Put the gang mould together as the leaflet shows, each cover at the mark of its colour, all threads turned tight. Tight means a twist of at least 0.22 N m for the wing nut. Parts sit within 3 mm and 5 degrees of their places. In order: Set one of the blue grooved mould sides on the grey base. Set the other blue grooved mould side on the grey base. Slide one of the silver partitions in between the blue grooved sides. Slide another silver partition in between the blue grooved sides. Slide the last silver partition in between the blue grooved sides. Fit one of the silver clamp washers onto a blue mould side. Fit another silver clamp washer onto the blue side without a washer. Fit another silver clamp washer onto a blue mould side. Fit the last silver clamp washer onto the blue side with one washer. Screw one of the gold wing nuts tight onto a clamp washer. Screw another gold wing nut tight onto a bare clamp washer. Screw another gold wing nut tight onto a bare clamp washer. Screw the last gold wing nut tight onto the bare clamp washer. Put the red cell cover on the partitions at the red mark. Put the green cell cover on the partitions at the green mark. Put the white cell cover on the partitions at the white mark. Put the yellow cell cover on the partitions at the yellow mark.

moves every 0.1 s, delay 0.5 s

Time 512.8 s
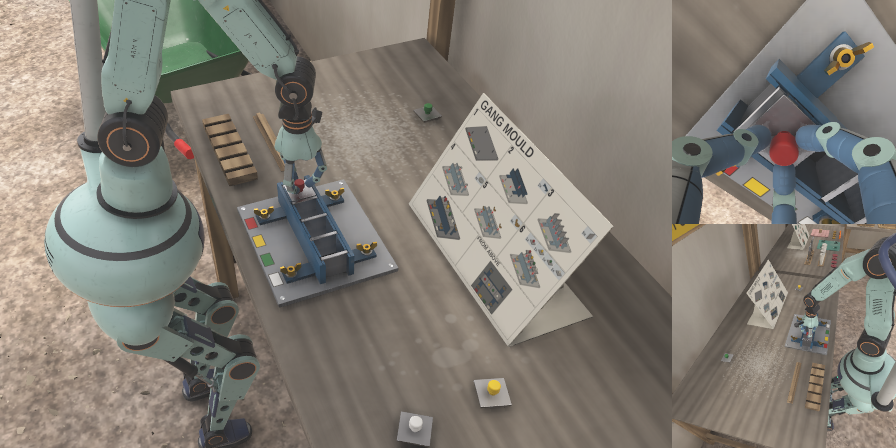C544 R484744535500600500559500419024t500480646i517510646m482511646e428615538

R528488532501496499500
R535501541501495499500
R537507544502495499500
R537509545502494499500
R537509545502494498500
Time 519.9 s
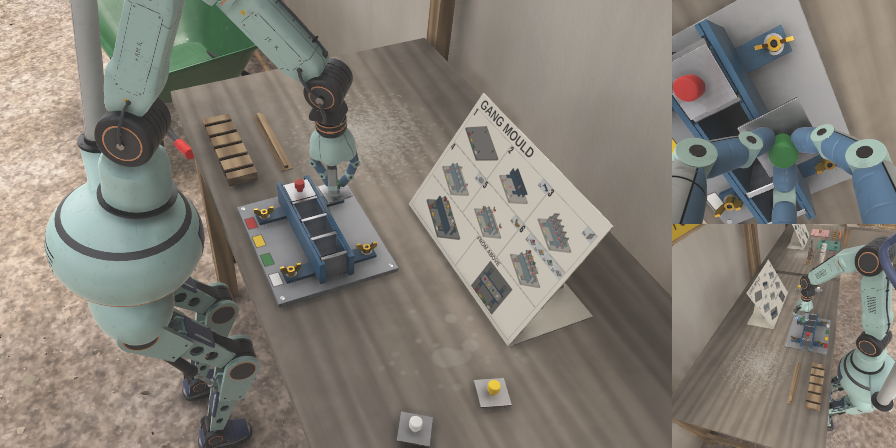C544 R502734521505600507583500444016t500484646i513507646m486509646e434617534

R501506500
Ri484492491m519489488
R500499500
hold
R500501500501501500500
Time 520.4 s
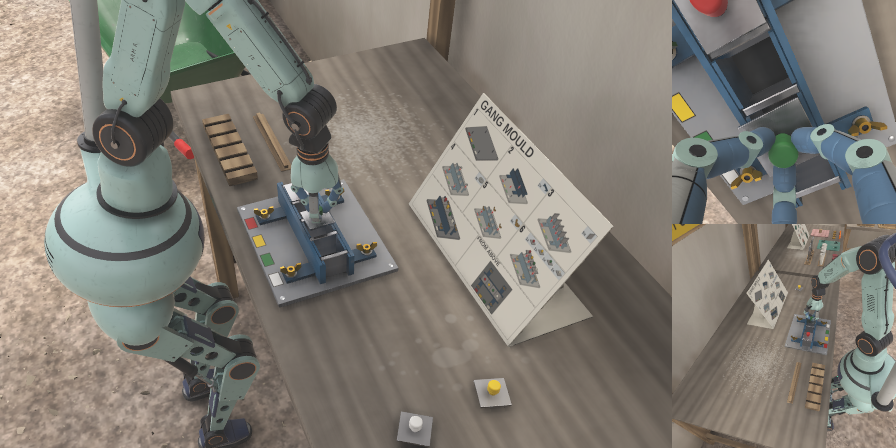C544 R494740508504600506582500443016t500484646i513507646m486509646e434617531

R501504499503502500500
R501505499503502500500
R500505499501502500500
R500506500
R500506501
R500503500
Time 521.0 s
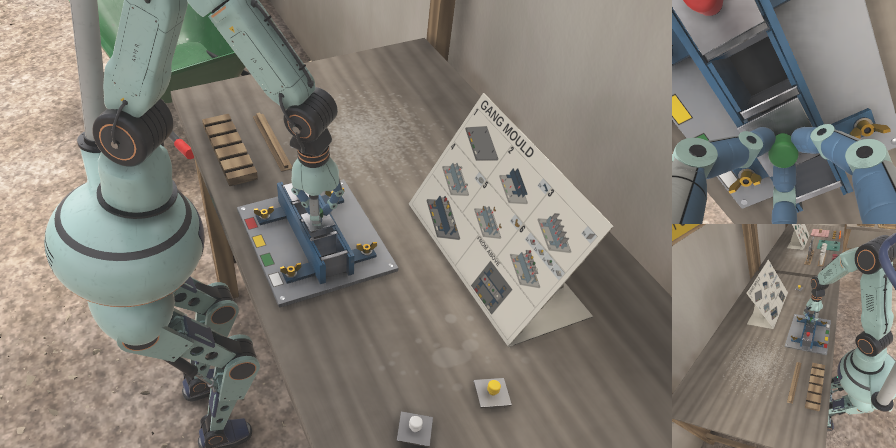C544 R494741508504600506582500443016t500484646i513507646m486508646e435618530

hold
hold
Ri485493492m518489489
R500499500501500500500t500506497i492496496m509495495
R500498500t500499500i501500500m499500500
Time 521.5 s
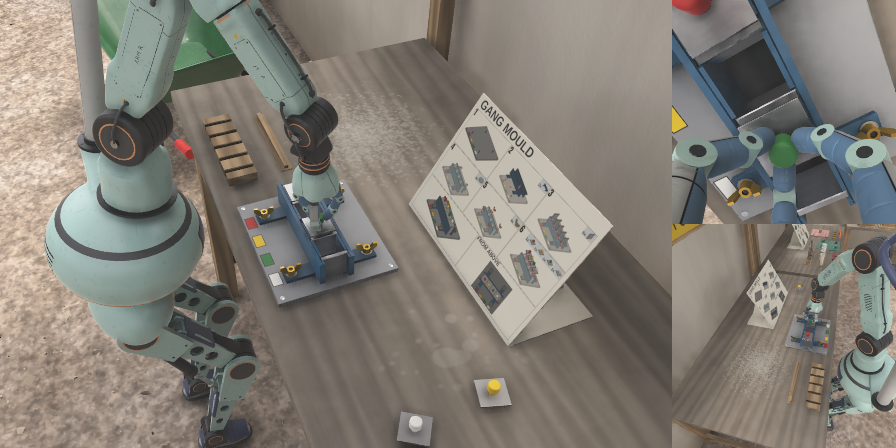C544 R495744508504600508580502440016t500484646i513507646m486508646e438619529

R500498500t500498500i502501500m498501500
Rt500497500i503502500m497502500
hold
Rm499501500
R500498500t500499500i502501500
R500488500t500499500m499500500
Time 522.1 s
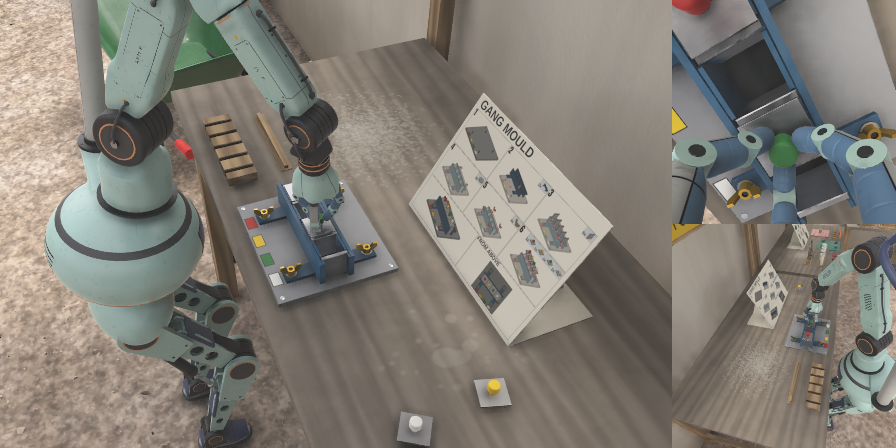C544 R495744508504599509580502441018t500483646i514508646m485509646e438619529

R501478498t500494500i505503500m495502500
R505474486499502500500
R511478472499504500500
R517491458498505499500
R521503448498506499500
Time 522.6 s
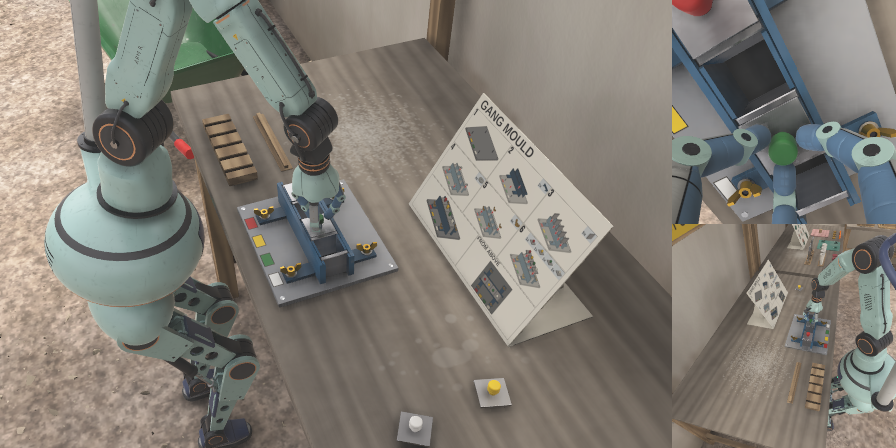C544 R495744508504599509580502441024t500480646i517510646m483511646e438619529

R523508444498507500500
R523510442497507499500
R522510444497507499500
R522510444497507499500
R523510444497507498500
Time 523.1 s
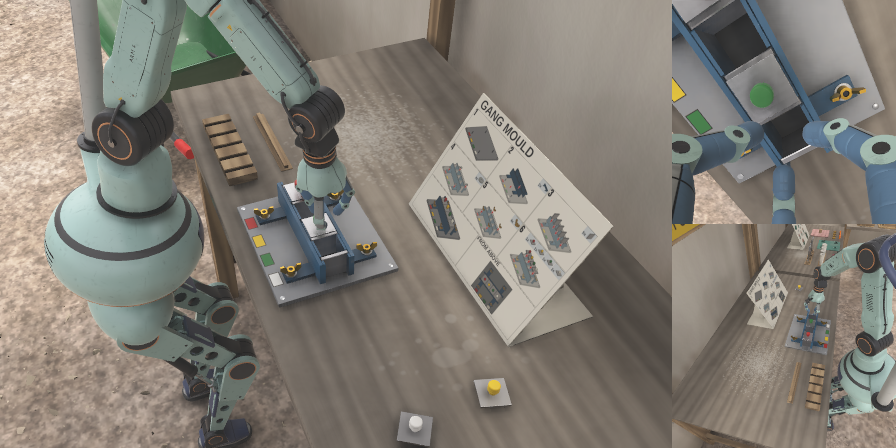C544 R499733496505600507577500437035t500474646i522512646m478513646e436618527

R523510444497507498500
R522510444497507498500
R523510443497507498500
R523510443497507498500
R523511443497507498500
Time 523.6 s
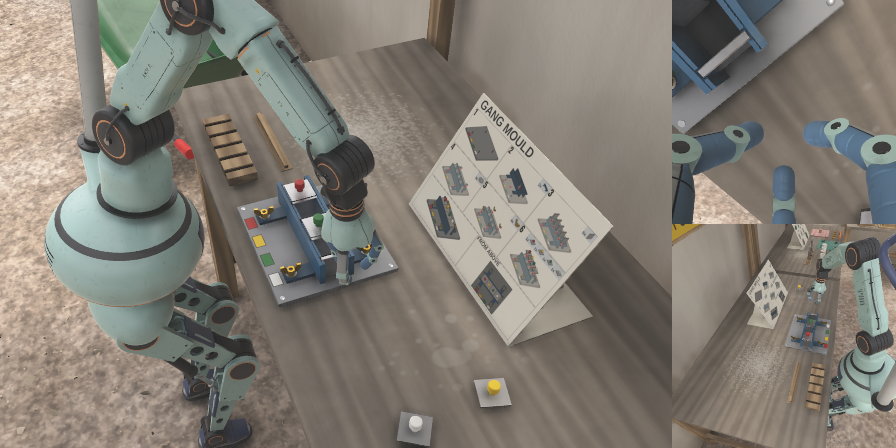C544 R511738465507600503568498427035t500474646i522512646m478513646e451628510

R523511443497507498500
R523510445498507498500
R520509450498506498500
R517509458498505498500
R511511474498503498500
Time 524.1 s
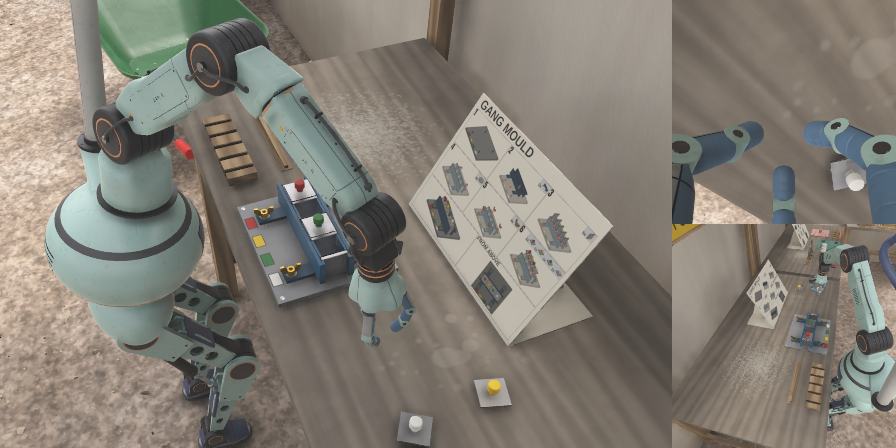C544 R523743433509600498558493419035t500474646i522512646m478513646e461645491

R506513489
R503508497
R502503499
hold
hold
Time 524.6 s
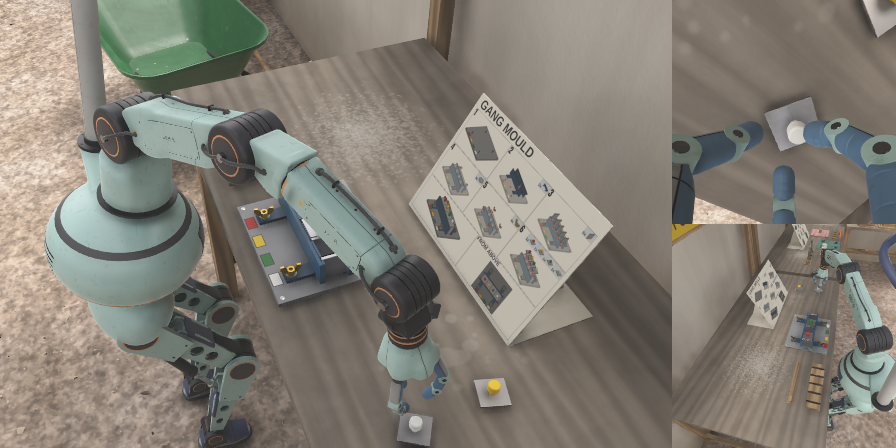C544 R534748405511599494548490413035t500474646i522512646m478513646e467675472

R499510499
R499519498t500504500i496498500m503498500
R500520498
R502517498t500504500i496498500m503498500
R501510499t500504500i496498500m503498500
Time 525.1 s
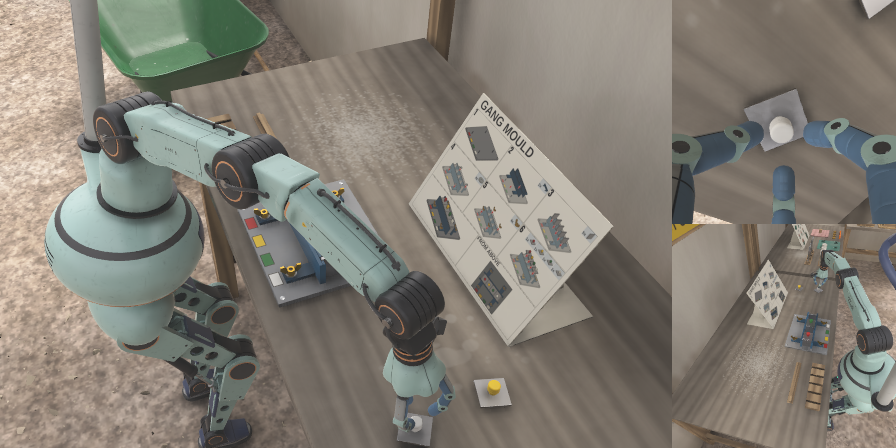C544 R535751402512599493547488412035t500474646i522512646m478513646e468681469

R500503500t500504500i496498500m503498500
Rt500504500i496498500m503498500
R500500500t500504500i496498500m504498500
Rt500505500i499500500
Rt500499500m504498501
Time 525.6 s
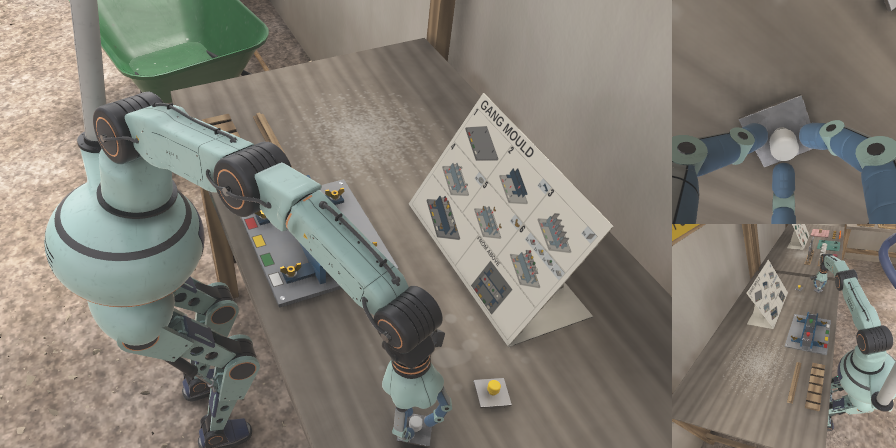C544 R535759401512599493547488413028t500478646i519511646m480511646e469686468

Rt500503498i495496497m504498498
Rt500509496i487491493m511494494
R500499501t500511495i484491492m512493492
R499490502t500511495m512493493
R498482505500499500500i485491492
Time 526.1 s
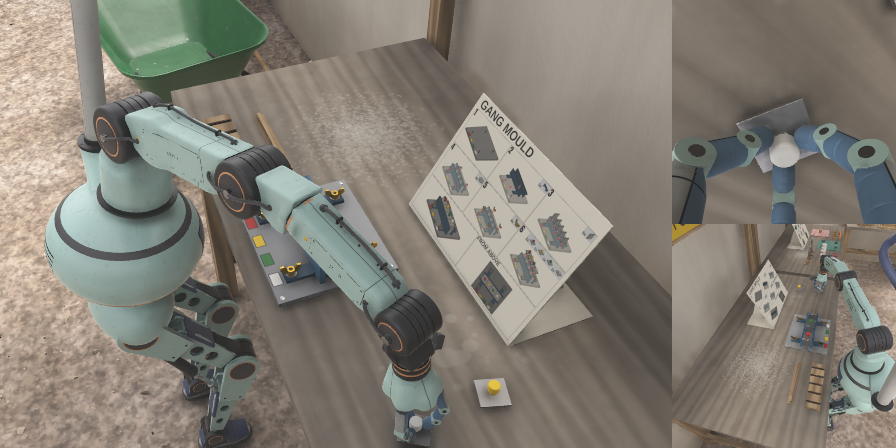C544 R535760401512599493547488413019t500483647i515509647m484509646e469686468

R493481519500497501500t500512494i484490490m515493491
R487484534500494501500t500514493i481489489m517491490
R481485547500492501500
R478485554500491502500i481489488
R477485558501490502500m517492490
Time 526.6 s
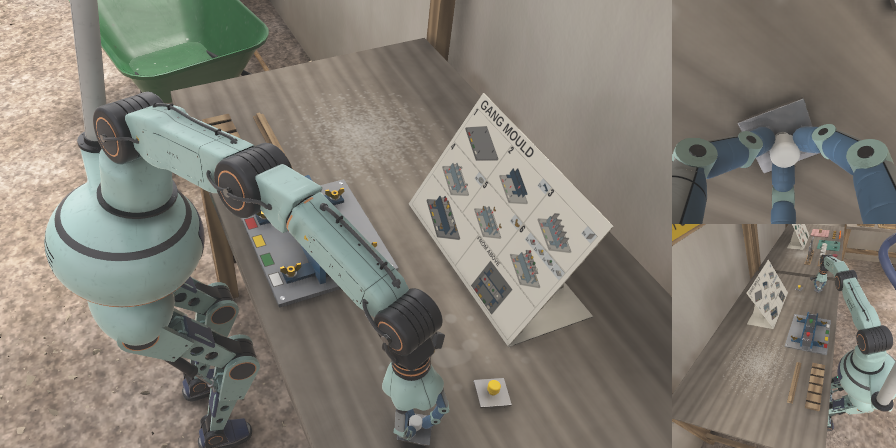C544 R535759401512599493547488413016t500484646i514508646m486507646e468684469

R476485559501489502500
R476486558501489503500
R477486557502490503500
R477485558502490502500
R477485558501490502500
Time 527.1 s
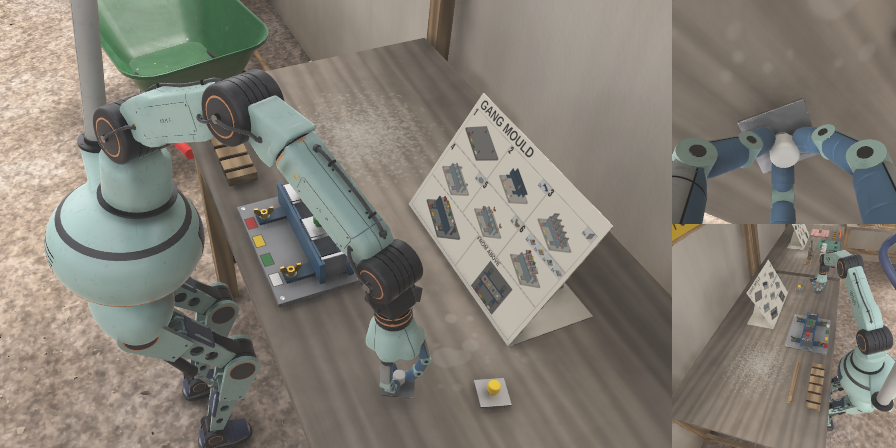C544 R528750421512599493557488419016t500484646i514508646m486507646e465655483

R477485558501490502500
R478485557502490502500
R478486556502490502500
R478487555502490502500i482488489m518492490
R482494547502491502500
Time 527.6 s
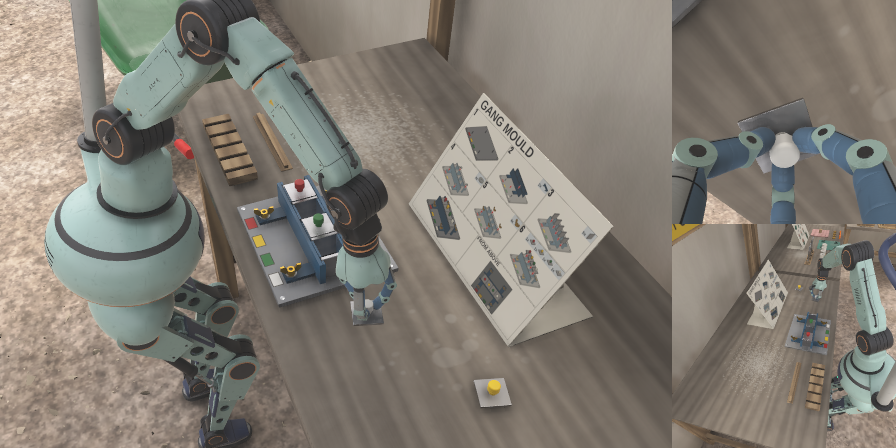C544 R516742453510599496572490432016t500484646i514508646m486507646e455633505

R487504534501494502500
R493513518501497501500
R498518506
R500514501
hold
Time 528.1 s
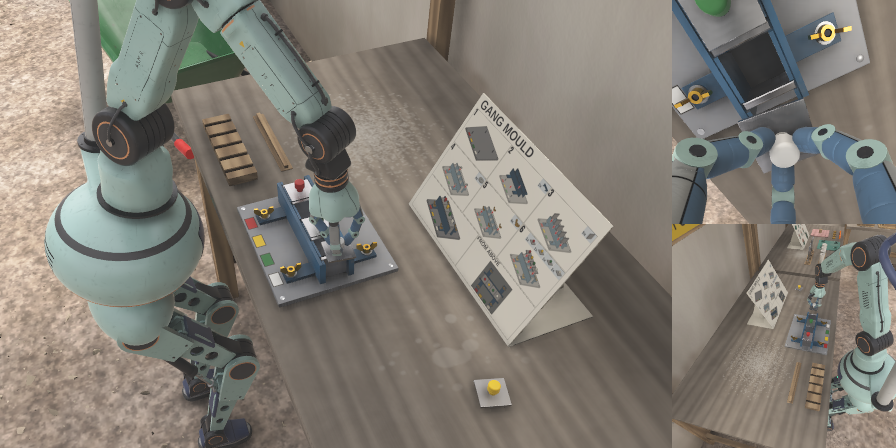C544 R503734485508600499584492447016t500484646i514508646m486507646e440620524

hold
R500499500
hold
R500502499501500500500
R500505499502501499500
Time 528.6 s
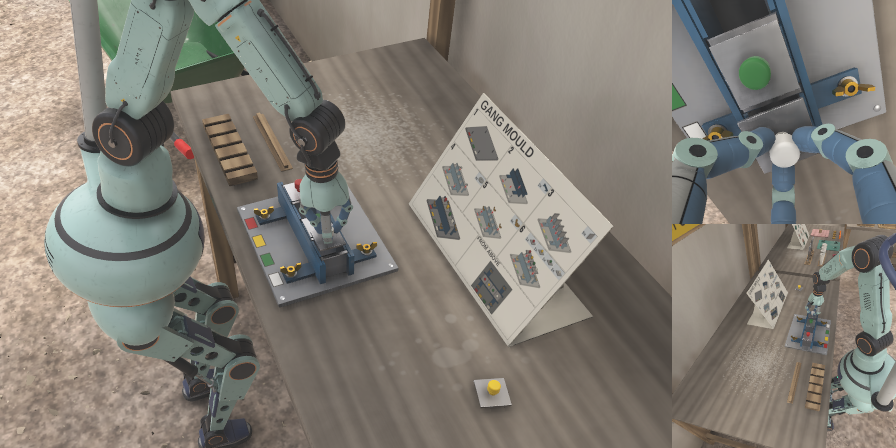C544 R500741494507600500587494452016t500484646i514508646m486507646e439619526

R500506499502501499500
R500505500
R500505500
R500505500
R500503500
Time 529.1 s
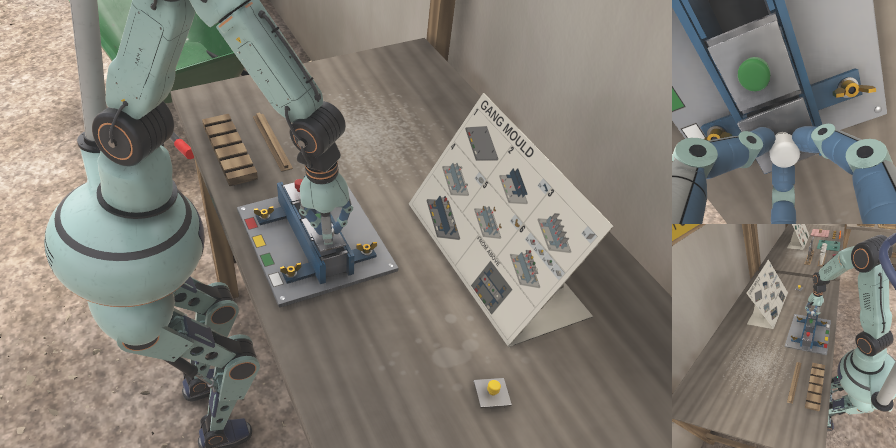C544 R500741494507600501587494451016t500484646i514508646m486507646e440620526

hold
hold
R500499500t500509496i488493494m511495495
R500498500t500502499i498499499m502499499
R500498500t500498500i501501500m499501500
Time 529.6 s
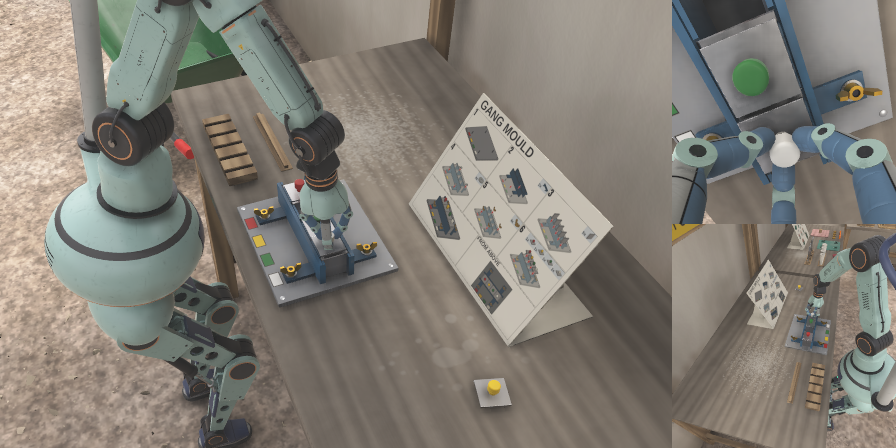C544 R500745494508600503587495451016t500484646i514508646m486507646e442621525

Rt500496500i503502500m497502500
R500499500
hold
R500498500i502501500
R500488500m499501500
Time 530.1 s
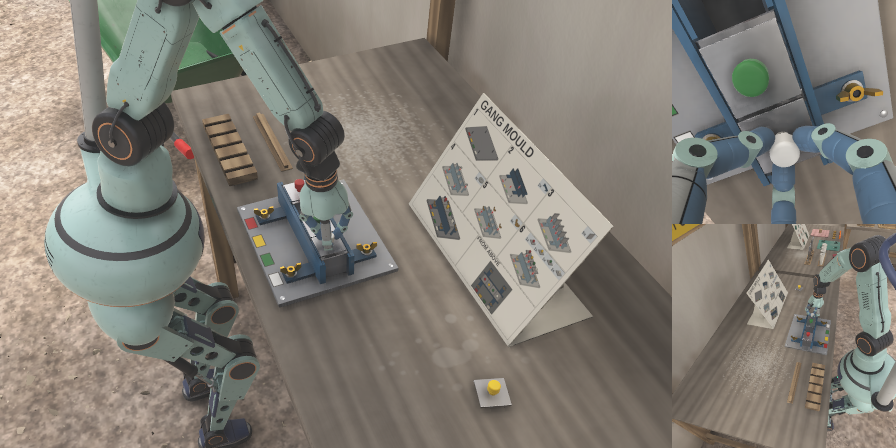C544 R500744494508600503587494451017t500483646i515508647m486508646e442621525

R502478498500500499500t500495500i505503500m495503500
R510475489499500498500
R521479478498501498500t500496500
R532492467497501497500
R539505460496501496500
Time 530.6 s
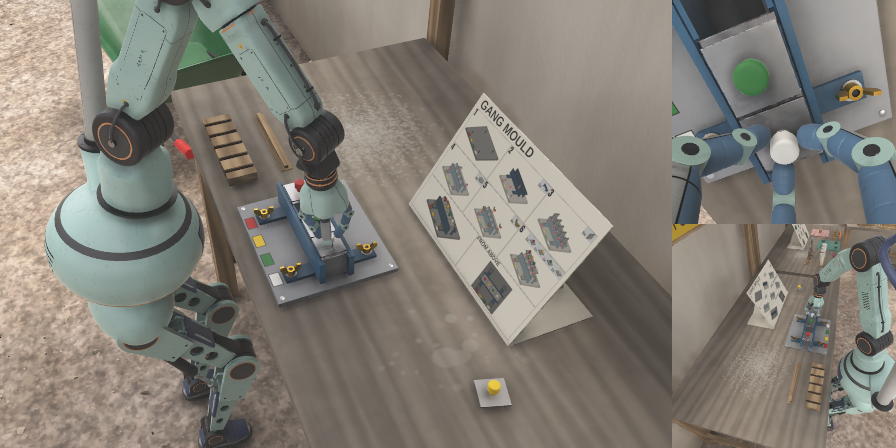C544 R500744494508600503587494451024t500479646i518510647m483510646e441620525

R542510457496501495500
R542511456496501494500
R542511456495501494500
R543512456495501494500
R542512457495501494500
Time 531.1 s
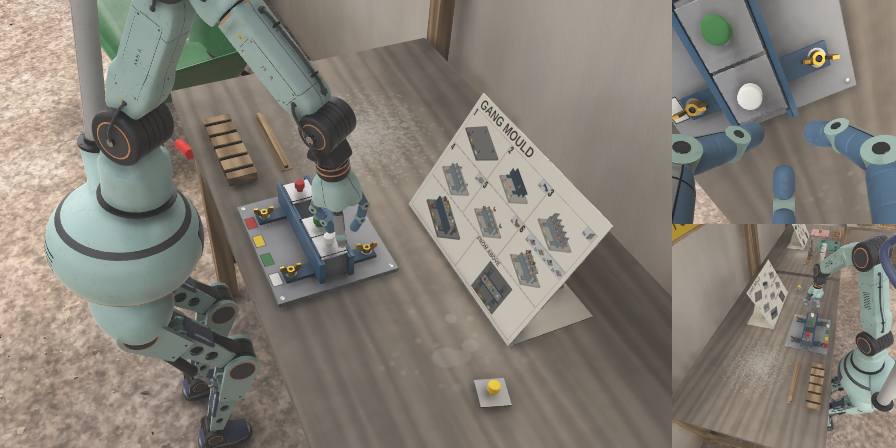C544 R508734485512599500586490450035t500474646i522513647m478512646e441621523

R542512457495501495500
R542511457495501495500
R542512456495501494500
R542512456495501493500
R542512456495500494500
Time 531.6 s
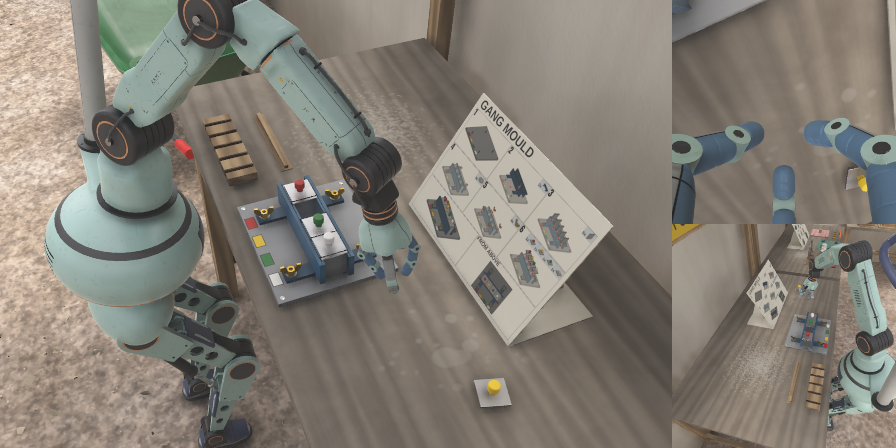C544 R532739460520598492584479450035t500474646i523513647m478513646e458633509

R538510462496500495500
R531510468496501495500
R520512479
R510513490
R504508497499500498500
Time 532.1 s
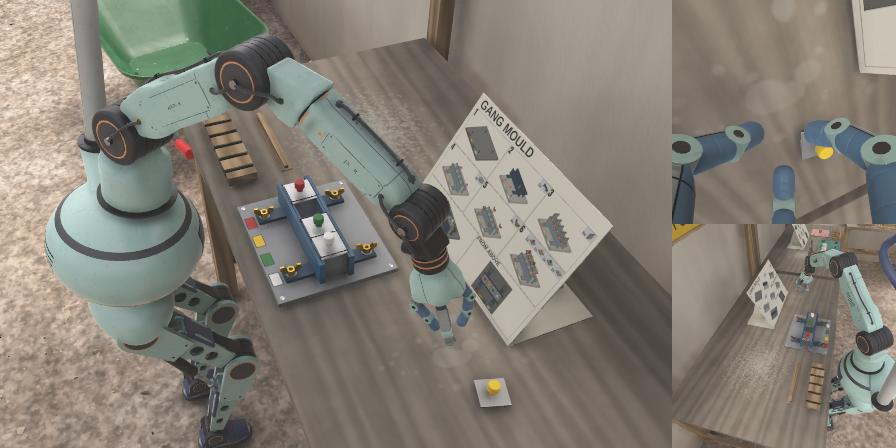C544 R554745436529594484580467450035t500474646i523513647m478513646e471654494

hold
hold
hold
R503509497
R505517493t500505500i495497499m504498500
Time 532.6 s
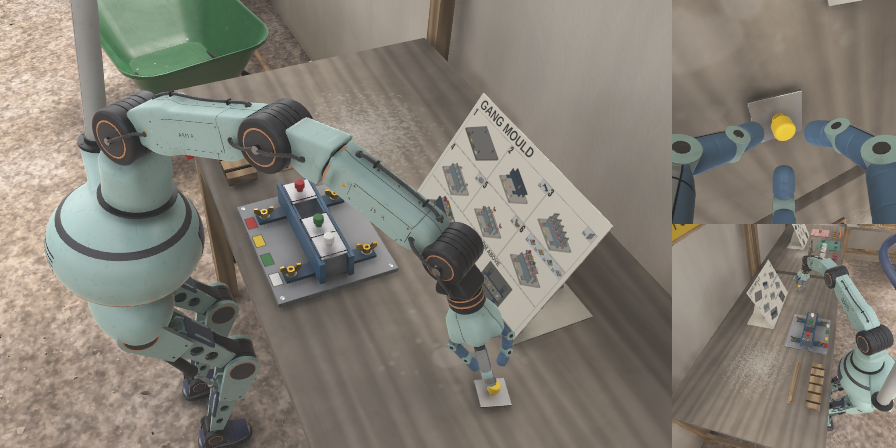C544 R568751421533592479578461451035t500474646i523513647m478513646e478676485

R506520493
R505516495t500505500i495497500
R503509498t500505500i496498500m504498500
Rt500504500i496498500m504498500
Rt500498500i496498500m504498500
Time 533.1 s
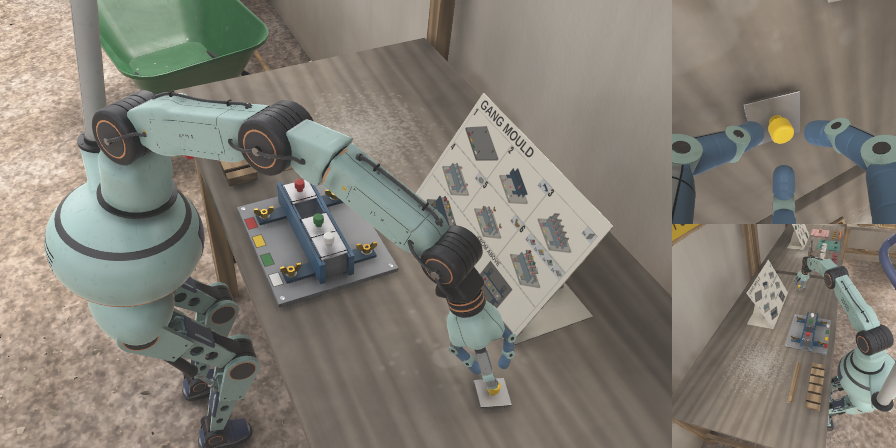C544 R569753421535591479578459452035t500474646i523513647m478513646e478677484

Ri499500500m504498500
Rt500505498i494496497m506496497
Rt500512496i487492493m513493493
R500499500i487492493m512493493
R499490501i487493493m512493493
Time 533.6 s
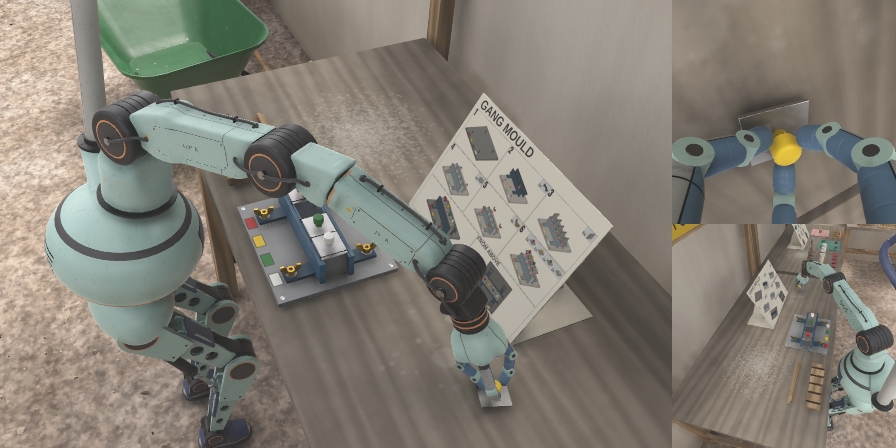C544 R571760419535591479578459452021t500482646i516509647m483510646e480686482

R497482505500501500500i486492492
R487480517502506501500t500510495i485492491m513493492
R476483530504511502500t500511494i483491490m515492491
R468483541505514502500t500513494i482491489m517492490
R464484546505515502500
R462483548505516502500
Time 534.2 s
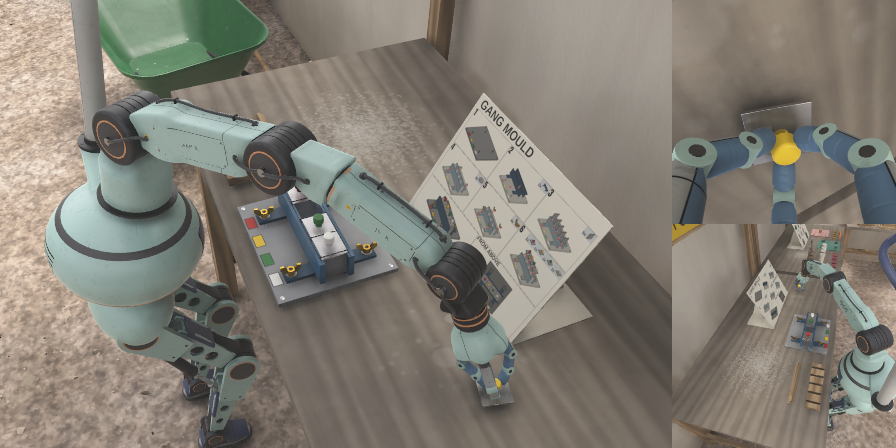C544 R570757419535591479577459452017t500484646i515508646m486508646e479685482

R462483548505516503500
R462484548505517503500
R462484548505517503500
R463484547504517503500
R463484547504517503500
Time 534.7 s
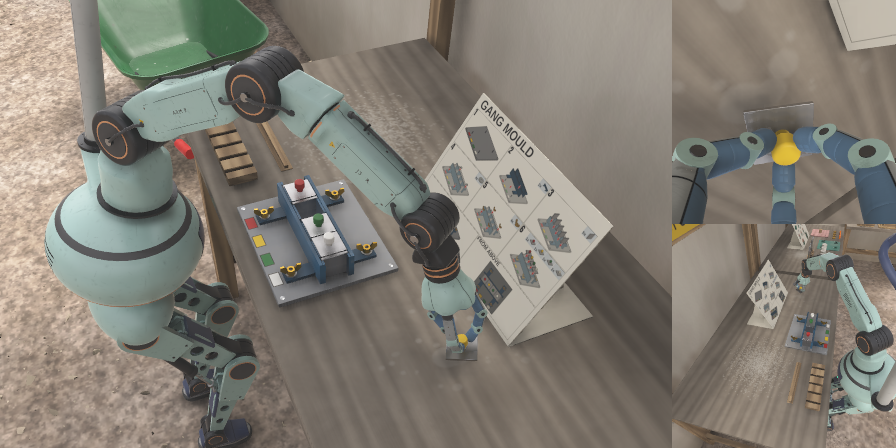C544 R555749438528594478565465432016t500485646i514508646m486508646e474657495

R463484547503517503500
R463484546503517503500
R463483547503517503500t500512493i482491489m517493490
R464483546502517503500
R463484547502518503500
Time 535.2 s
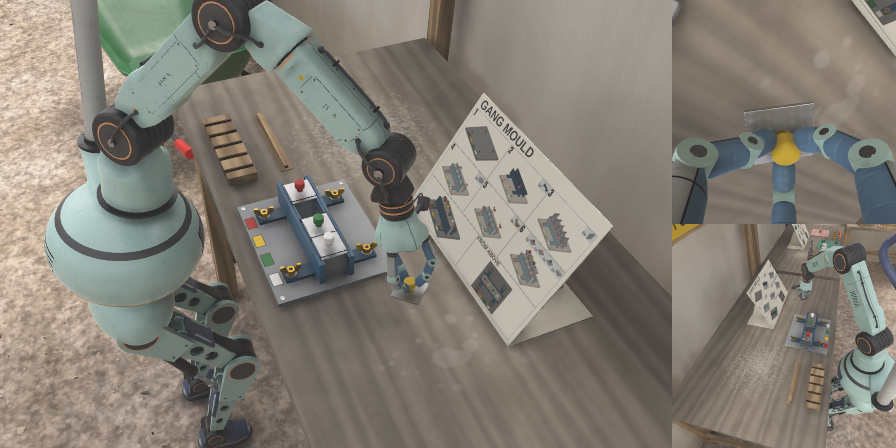C544 R534740465518596479541473413016t500485646i514508646m486508646e461635513

R464484546502517503500
R464484547501517503500
R464485547501517502500
R465490545501517502500
R469499539500515503500t500512494i481491489m518493490
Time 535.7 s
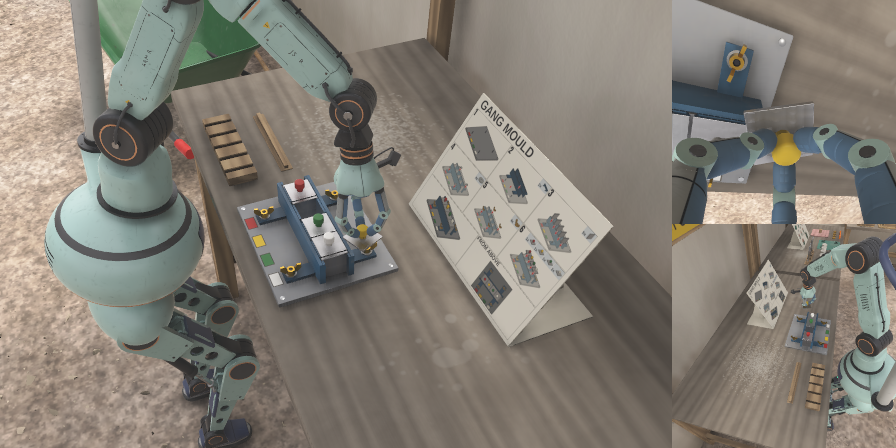C544 R514731491507597479512478403016t500485645i514509646m486508646e444621528

R480519526500510502500
R491536514501505502500
R498536505501502501500
R500525501
R499512500
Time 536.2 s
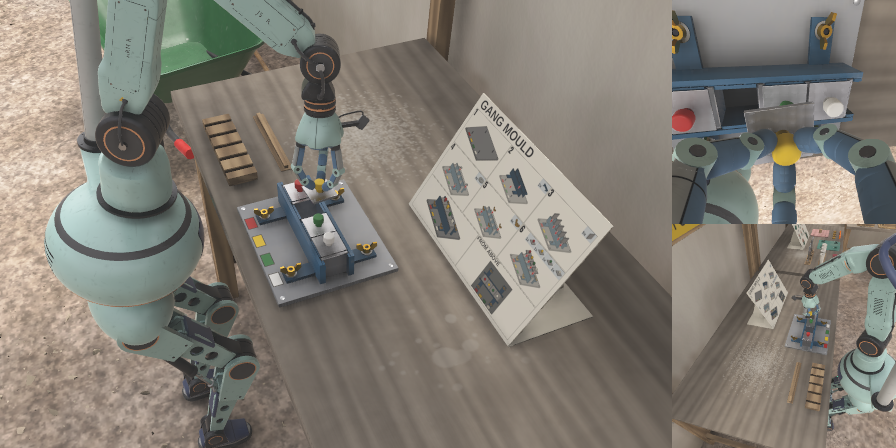C544 R494725516498598480482479404016t500486645i514509646m486508646e425614537

Rm518494490
hold
hold
R501502501501499500500
R501505502502498499500
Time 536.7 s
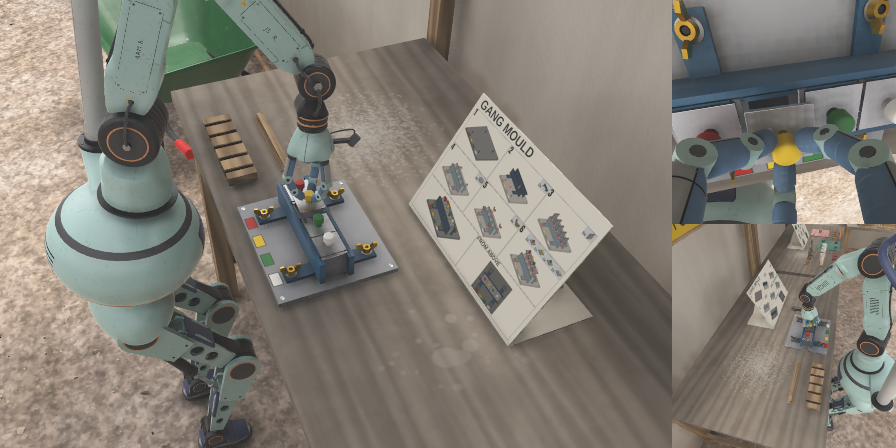C544 R490740521494598480475479405016t500486645i514509646m486509646e431616538

R500505502i481492489
R500505501
R500505501
R500504500
R500502500
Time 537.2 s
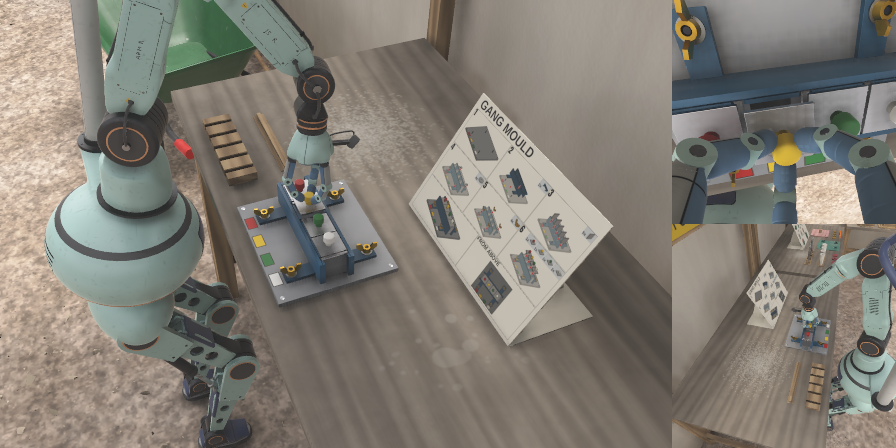C544 R490741522495598481476481405016t500486645i514509646m486509646e432617537

hold
Rm518494491
hold
R500500500t500508496i485494492m514495493
R500499500t500503499i495498498m505498498
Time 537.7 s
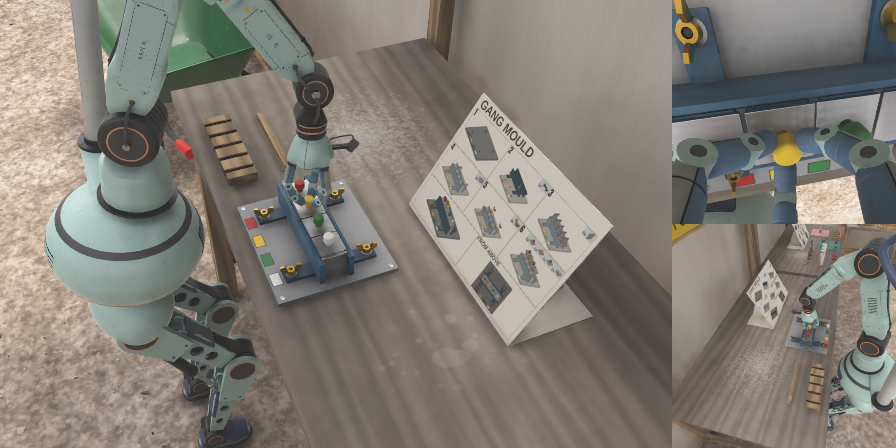C544 R490744522496598482477481405016t500486645i514509646m486509646e434617537

R500497500t500499500i501500500m499500500
Rt500497500i502501500m498501500
hold
hold
hold
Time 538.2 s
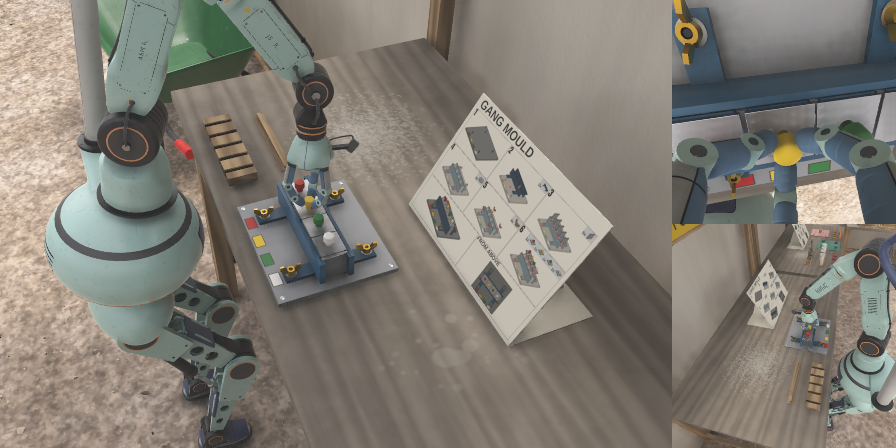C544 R490744522496598482477481405016t500486645i514510646m486509646e435617537

R498487500t500494500i505503500m495503500
R496473500t500481501i516508500m484509500
R489461501t500477501i519510500m480510500
R483456502t500482501i515508500
R484463502
R489476501
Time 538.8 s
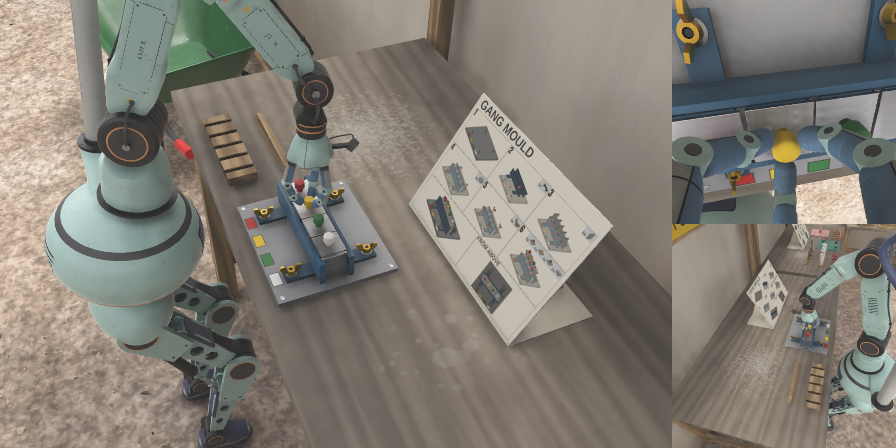C544 R490743522496598482477481405021t500483645i517511646m484510646e434617537

R495488500
Rt500499500
hold
hold
hold
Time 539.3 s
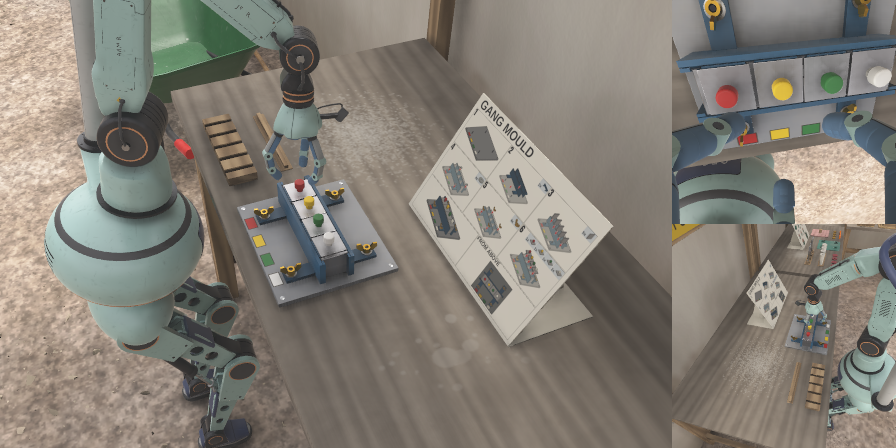C544 R483724523496598482477482404067t500458646i536521646m464520646e414613538

hold
hold
hold
hold
hold
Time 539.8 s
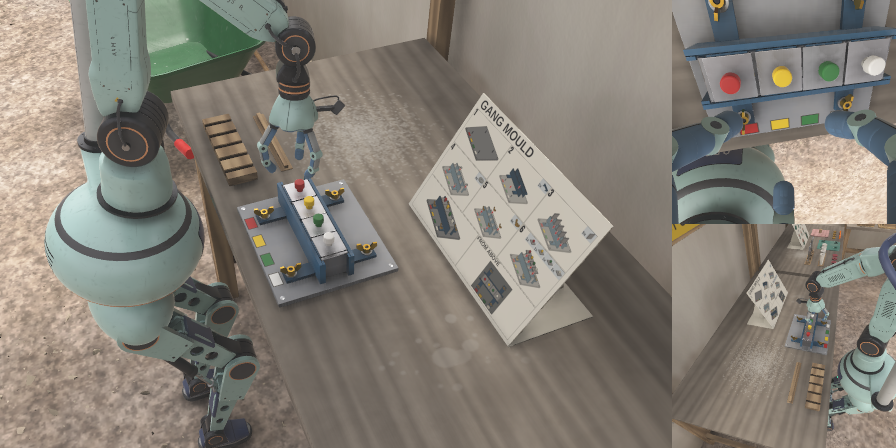C544 R482721523496598482477481405069t500457646i537522646m463521646e411612538

hold
hold
hold
hold
hold
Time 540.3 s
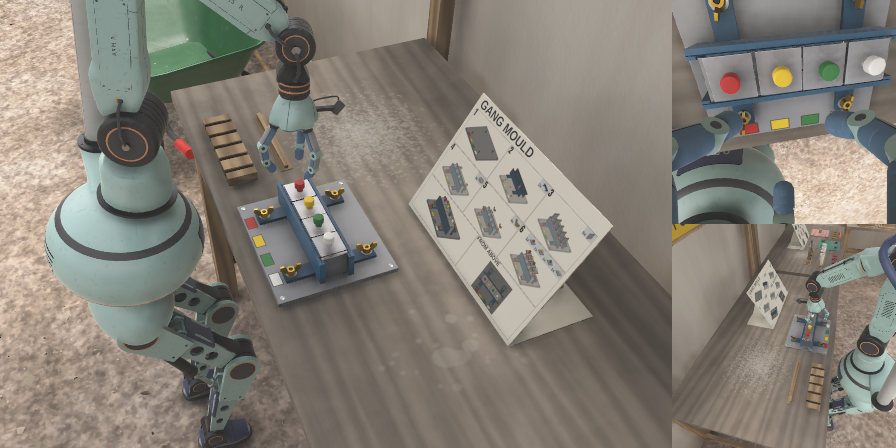C544 R482721523496598482477481405069t500457646i537522646m463521646e412612538

done
